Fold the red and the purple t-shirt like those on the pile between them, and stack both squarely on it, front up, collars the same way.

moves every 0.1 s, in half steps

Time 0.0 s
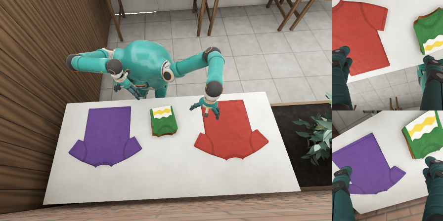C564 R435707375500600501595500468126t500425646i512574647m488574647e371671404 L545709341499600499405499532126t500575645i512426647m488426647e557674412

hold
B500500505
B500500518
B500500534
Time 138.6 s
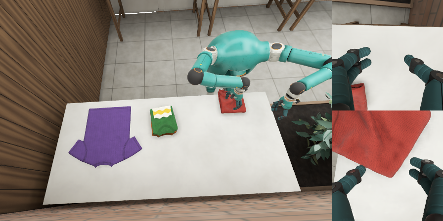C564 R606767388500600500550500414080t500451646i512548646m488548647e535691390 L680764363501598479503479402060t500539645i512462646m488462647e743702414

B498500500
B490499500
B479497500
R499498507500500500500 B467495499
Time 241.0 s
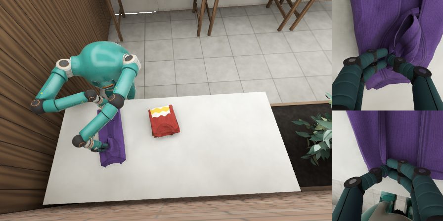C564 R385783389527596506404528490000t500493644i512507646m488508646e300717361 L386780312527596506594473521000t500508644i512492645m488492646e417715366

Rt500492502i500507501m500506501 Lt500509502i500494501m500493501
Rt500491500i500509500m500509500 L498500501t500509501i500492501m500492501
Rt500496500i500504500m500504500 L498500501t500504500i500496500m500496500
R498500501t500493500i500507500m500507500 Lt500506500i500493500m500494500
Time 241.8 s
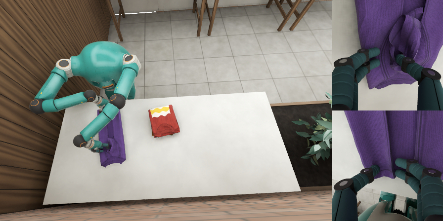C564 R384783388527596506404527490027t500477646i512522646m488521647e298718362 L385780311522597505595477521027t500523646i512478647m488479647e421714365

R488498496499500503500 L494500500496500517500
R486498497499500503500 L491500499498500516500
R486498497 L490502497498500516500
R488498496499500503500 L488502496498500516500
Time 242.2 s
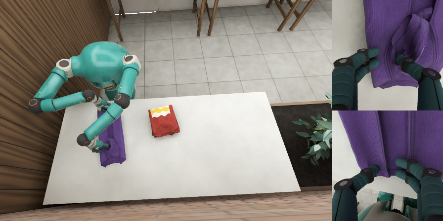C564 R380783388525597505404525490028t500477646i512522646m488522647e296717362 L382781311509600502597491521028t500523646i512478647m488478647e428713365

R490498496500500504500 L488500496495500515500
R493496499500500504500 L486500497497500514500
R495492498500504506500m500501500 L486500497497500514500
R496488500500504506500 L483500496496500512500
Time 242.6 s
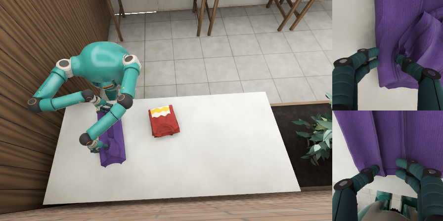C564 R379782387522598505403522491028t500477646i512522646m488522647e296715362 L379781310498600500598502521028t500523646i512478647m488478647e432713364

R497486499500504506500 L483498496498500512500
R497484499499504507500 L481500497498500512500
R497482499499504507500t500499500i500501500 L483500496496500512500
R498482501500506506500e512474502 L486500497497500514500
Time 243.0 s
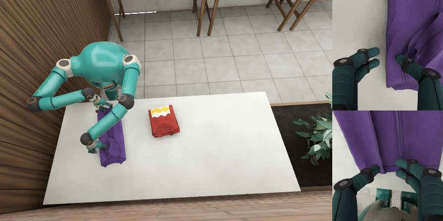C564 R378778387517599504402517494028t500477646i512522646m488522647e298712362 L375781309489599497597511521028t500523646i512478647m488478647e434715364

R498482501500506506500e512476502 L490498497498500512500
R497486499499508507500 L494496500498502505500
R497488499500510506500t500499500i500501500m500501500 L494492502499504498500t500501500
R497488499500510506500 L496484502500504496500
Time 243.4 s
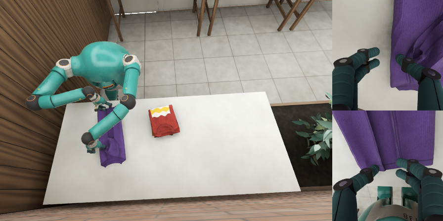C564 R377775387512599503401512500030t500476646i512523647m488523647e300708363 L373780309485599497597516520028t500523646i512478647m488478647e435715364

R499486498500510506500 L497476503500504496500
R499486498500512506500 L496470506500506496500
R499488498500512504500m500501500 L497466508500506496500i500499500m500499500e488474503
R500488500500512504500 L497464510500504496500
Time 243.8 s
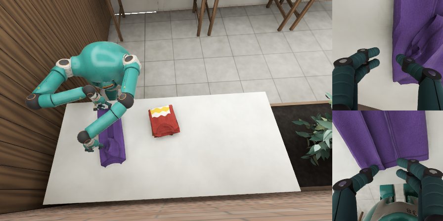C564 R377772386508600502401508508031t500475646i512524647m488523647e302705363 L373774310488599497598513516029t500524646i512478647m488478647e433711365

R500488500500510504500 L497464510500504496500
R500494500500506504500 L500478506
R500498500
L500498500
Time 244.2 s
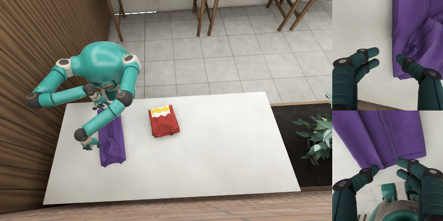C564 R377771386505600501401505513032t500475646i512524647m488524647e304703363 L372769312490599498598511514030t500524646i512477647m488477647e432708365

hold
L500500500
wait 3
L500502500
hold
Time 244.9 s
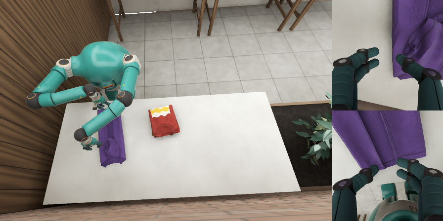C564 R377770386505600501401505513032t500475646i512524647m488524647e304703363 L372769312490599498598511514030t500524646i512477647m488477647e432708365

hold
hold
R497500499500504500500 L524500505501500497500
R496500500500508500500 L548500511501498493500
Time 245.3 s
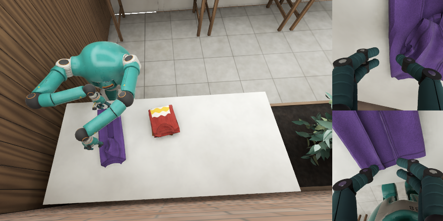C564 R376770386505600501401505515032t500475646i512524647m488524647e304703363 L376769312491600498598509515030t500524646i512477647m488477647e434707365

R496500500500510500500 L558502511501496493500
R496500500500510500500t500499500i500501500 L554504511501498493500
R495500498500512500500 L549506510501498493500e535486507
R495500498500512500500 L547506509501498493500
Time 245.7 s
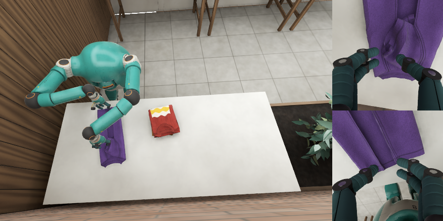C564 R375771386505600501403505524033t500475646i512524647m488524647e303703363 L388770315496600499599504517030t500524646i512477647m488477647e443705366

R493500499500512500500 L544504508502498495500
R493500499500514500500 L544508508501498493500
R493500499500514500500 L544512508503498492500
R494500500501516502500 L544514508503496490500
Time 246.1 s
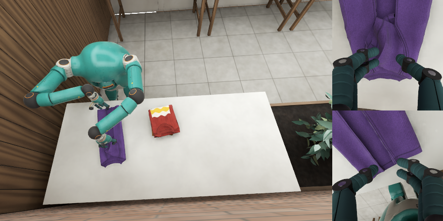C564 R374770385505600500406505533033t500474646i512524647m488524647e301703364 L397772317502600501598498518030t500524646i512477647m488477647e450705368

R494500500501516502500e497488503 L542520507503496490500
R493500499500516500500 L539522506503496490500
R493500499500516500500 L530524505503498490500
R491500499500518500500 L519524503501498493500
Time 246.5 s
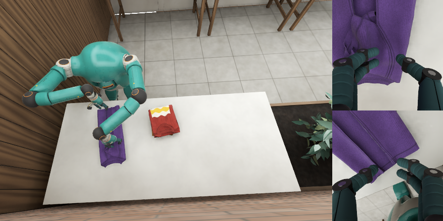C564 R372770385504600500411504545033t500474646i512524647m488524647e300701364 L405777318509600502597491521030t500524646i512477647m488477647e453706368

R490500497500518500500 L506522500500498496500
R490500497500518500500 L497520499
R491500499500518500500 L490518497
R493500499500518500500 L488514496
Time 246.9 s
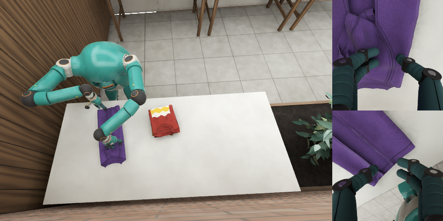C564 R370770385504600499418504557033t500474646i512524647m488524647e298700365 L404781318510599502597490521030t500524646i512477647m488477647e452708368

R493500499501518502500 L486508497
R490500497501518502500m500501500 L483502496
R490500497500520500500 L479500496
R491500499500520500500 L474500493e472498494
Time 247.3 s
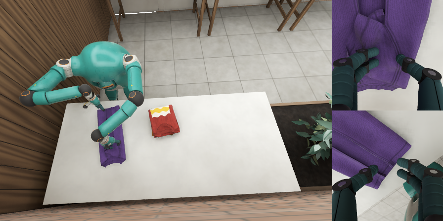C564 R368770385503600499427503568033t500474646i512524647m488525647e297700366 L400781317510599502597490521030t500524646i512477647m488477647e448709366

R491500499500518500500e493492505 L473500492
R490500497500518500500e491490506 L473498492
R490500497500518500500 L473498492
R491500499500518500500t500499500i500501500 L473500492
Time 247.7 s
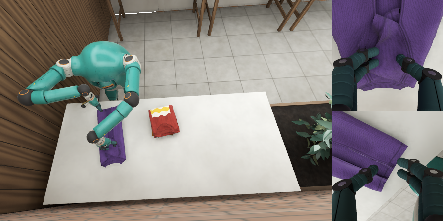C564 R366770384503600498437503578033t500474646i512525647m488525647e295699367 L394781315510599502597490521030t500524646i512477647m488477647e442710365

R493500499500518500500 L471500492
R493500499500518500500 L471500492
R491500499503518501500 L470500490
R491500499503518501500 L472500490
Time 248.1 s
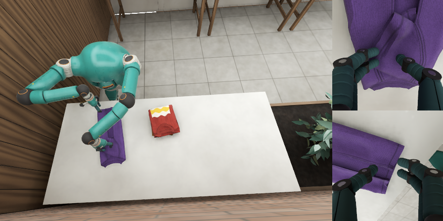C564 R365770384502600499449502586035t500474646i512525647m488525647e293698367 L388781313510599502597490521030t500524646i512477647m488477647e435711365

R493500499500518500500 L473500492499500503500
R493500499500516500500 L475502493
R493500499500514500500 L480500493
R493502499500514500500m500501500 L483500496
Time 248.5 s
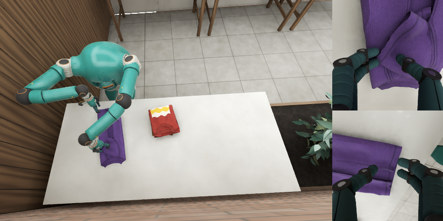C564 R363770384502600498458502591035t500474646i512525647m488525647e292698368 L383781311509600502597491521030t500524646i512477647m488477647e429713364

R493500499500516500500 L488496498499504503500
R493500499500516500500 L494490500500508504500t500501500
R494500500500514500500 L496482502499510507500
R494500500500512500500e498492505 L497476503499510507500
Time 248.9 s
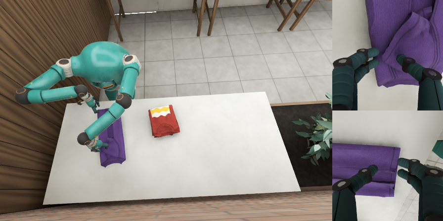C564 R361771384501600498470502595035t500474646i512525647m488526647e290698368 L381779311505600501599495516030t500524646i512477647m488477647e429712364

R496500500501510502500 L498470505500508504500
R496500500501510502500t500499500i500501500 L499464507500508504500i500499500m500499500e512474504
R495500498500510500500 L499460507500510506500
R496500500500508500500 L499462509500508506500
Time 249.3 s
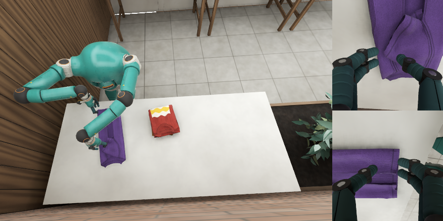C564 R360770383501600498477502597036t500473646i512526647m488526647e290697369 L381771313501600500600499509031t500525646i512476647m488476647e433708365

R498500501500504500500 L499478507499506503500
L501492502
L500500500500500500500
hold
hold
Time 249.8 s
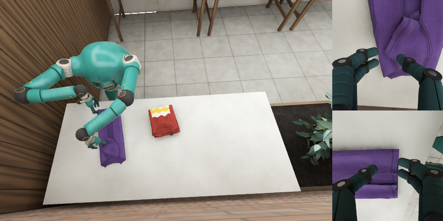C564 R360770384500600498478502598036t500473646i512526647m488526647e289697369 L381769313500600500600500507031t500525646i512476647m488476647e434706366

L500500500 B495502500
B488505500
B487505500
R502498504
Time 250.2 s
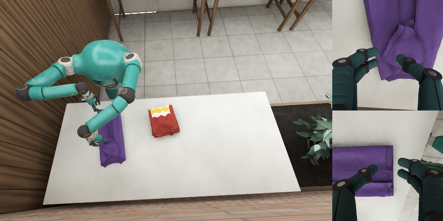C564 R362770388500600498478502598036t500473646i512526647m488526647e291697373 L383768318500600500600500508031t500525646i512476647m488476647e436706369

hold
hold
hold
hold
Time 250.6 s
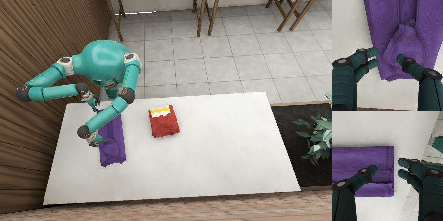C564 R362771387500600498478502598036t500473646i512526647m488526647e291697373 L382769317500600500600500508031t500525646i512476647m488476647e436706370

hold
hold
L510500513500508500500
R500502500 L519500531500518500500
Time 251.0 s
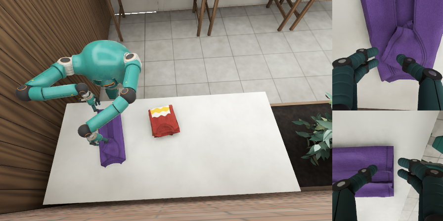C564 R361771387501600498478502598036t500473646i512526647m488526647e291697373 L384769319500600500600500503031t500525646i512476647m488476647e437706370

L524498538500520500500
R500502500 L523500536500520500500t500501500
R497502499 L522500534500520500500
R498504501 L521500537499520498500
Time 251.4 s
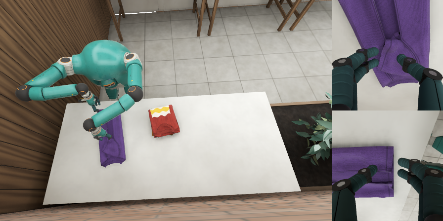C564 R361771387501600498478502598036t500473646i512526647m488526647e290697373 L389769327500600499599500488032t500525646i512476647m488476647e448704371

L519500537499520498500
R500502500 L519500536500520500500e532488511
R499504498498500501500 L519500536500520500500
R497504499 L517500536500522500500i500499500m500499500
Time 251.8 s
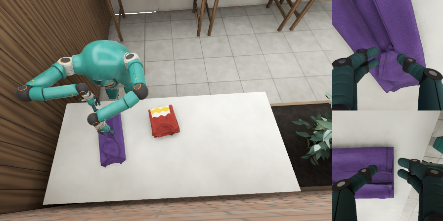C564 R361772387500600498478502598036t500473646i512526647m488526647e291698373 L393769336500600499596499473032t500526646i512476647m488476647e456702374

L513500538500520500500
R498504501499500498500 L513500538500520500500
R499504498 L511500537500520500500
R499504498 L509500537501520497500
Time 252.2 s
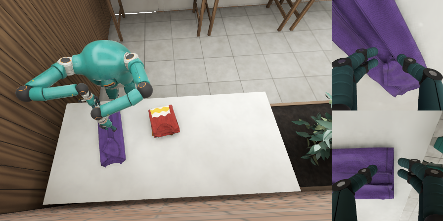C564 R361772387501600497478503598036t500473646i512526647m488526647e290698373 L395769344500600498591499458033t500526646i512475647m488475647e462701376

L507500538501520497500
R498504501 L507500538500520500500e517490510
R498504501498500501500 L504500537500520500500
R498504501 L502500538500520500500
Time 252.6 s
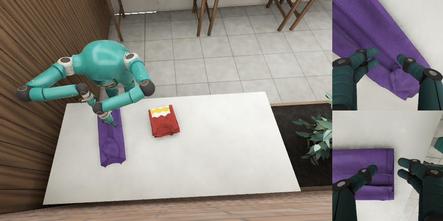C564 R361773387501600497478503598036t500473646i512526647m488526647e290698373 L396769352501600498583499445033t500526646i512475647m488475647e465700378

R497504499 L501500539500520500500
R497504499 L499502539499522498500
R500504500 L496502538499522498500
R500504500 L498504538499522498500t500501500m500499500
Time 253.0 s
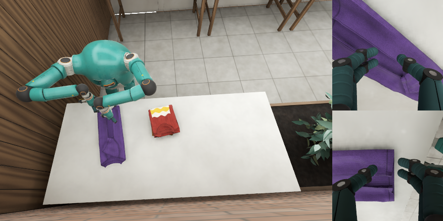C564 R360774387501600497478504598036t500473646i512526647m488526647e290699373 L396769360501600497573498432033t500526646i512475647m488475647e467699379

R498504501 L499506539500520500500
R497504499 L498506542500520500500
R499504498497500499500 L497506540499522498500e501494502
R500504500 L497508540499522498500e501492502
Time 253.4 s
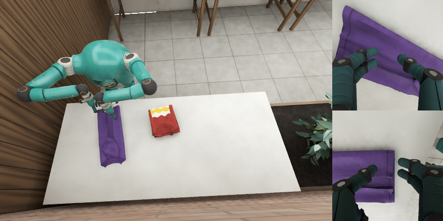C564 R360775387501600496478504598036t500473646i512526647m488526647e290699372 L396770368501600497563497422034t500526646i512475647m488475647e468699380

R498504501 L497508540499522498500
L498510542499522498500i500499500
R497502499 L495510541500520500500
L495510541502520499500
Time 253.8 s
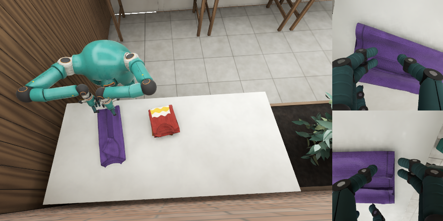C564 R360776387501600495478505598036t500473646i512526647m488526647e289700372 L395772377501600496549496413035t500526646i512475647m488474647e468699379

R500504500 L496510543501522497500
R500504500 L496512543499522498500
L493512542500520500500
R500502500 L493512542500520500500t500501500e483498494
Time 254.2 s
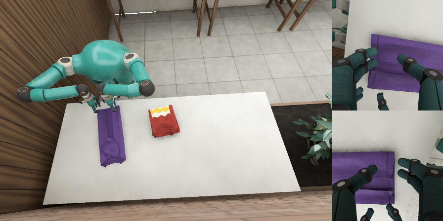C564 R360776387501600496478505598036t500473646i512526647m488526647e289700372 L394775386501600496535495406035t500526646i512474647m488474647e465700378

L493512542499522498500e482494492
R498502501 L492512540499520498500
L495508526500512500500
hold
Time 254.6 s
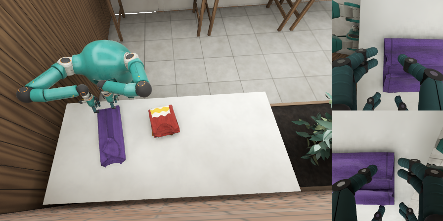C564 R359777387501600495478505598036t500473646i512526647m488526647e289700372 L392777394501600495521495402036t500527646i512474647m488474647e461699376

L500500500
hold
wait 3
L498498501
hold
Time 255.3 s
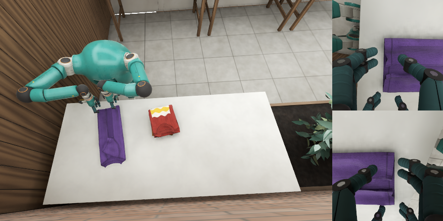C564 R359777387501600496478505598036t500473646i512526647m488526647e289700372 L392777394501600495522495402036t500527646i512474647m488474647e461699376

hold
hold
R503508501 L502508499
R504514505 L506514498
R504516505 L506516498
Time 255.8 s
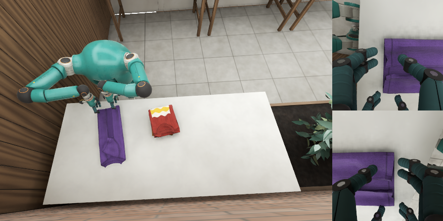C564 R360778388501600495478505597036t500473646i512526647m488526647e290701372 L392778394501600495522495402036t500527646i512474647m488474647e461700376

R504516505 L506514498
R503516503 L504514498
R502514504 L502514499
R501512502 L500514500
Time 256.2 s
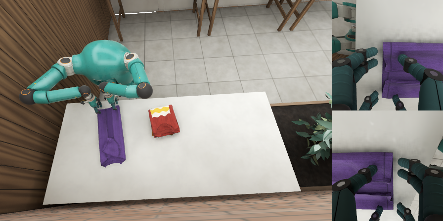C564 R360781388501600496478505597036t500473646i512526647m488526647e291704371 L393781393501600495522495402036t500527646i512474647m488474647e462703375

R500514500 L500514500
R499514498 L500514500
R500512500 L500512500
R500510500497500499500 L500510500
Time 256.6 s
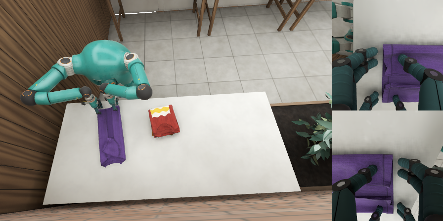C564 R360784388501600496478505598036t500473646i512526647m488526647e292705370 L393784393501600495521495402036t500527646i512474647m488474647e461705375

R500510500 L500510500
R500508500500500500500
R500504500
hold
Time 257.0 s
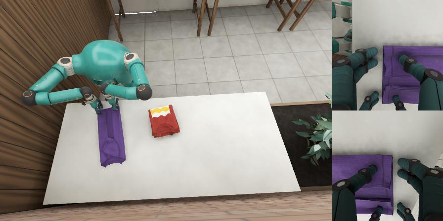C564 R360785388501600495478505597036t500473646i512526646m488525646e292706370 L393785393501600495522495402036t500527646i512474647m488474647e461705374

Li500499500
Rt500501500 Lt500499500i500501500m500501500
R501502497t500505499i500497500m500497500 L501504497t500495499i500503499m500504499
R500502496t500509498i500494499m500494499 L502504495t500491497i500507498m500507498
R502504495t500512497i500491498m500491498 L501504493t500487496i500510498m500509497
R500502496 L500502496t500491498i500507499m500506499
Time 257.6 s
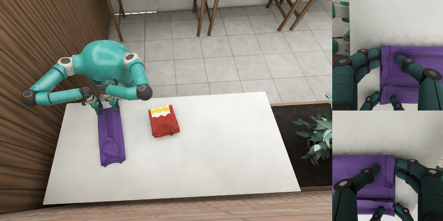C564 R361786388501600495478505597023t500480644i512521646m488520646e292707370 L393785393501600495521495402022t500520643i512480645m488481645e461706375

R500500496t500509497i500492498m500492498 L500500496t500492498i500506499m500506499
R500500494t500508498i500493499m500493499 L500500496t500493498i500506499m500506499
R502500495i500494499m500494499 L502500495t500493499i500506499m500506499
R502500495t500505499i500495499m500495499 L502500495t500495499i500505499m500505499
